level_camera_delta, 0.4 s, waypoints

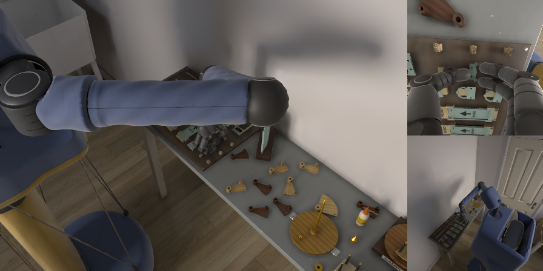R -30 1213 1003, 1 100 0, -76 1 -65, 15, tips 0 -20 159, 15 17 161, -15 18 160. Base. Camera 2033, -4 75 66, 100 5 0

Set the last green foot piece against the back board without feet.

R497488503500500500485t500504498i500497498m500498499 B500500500
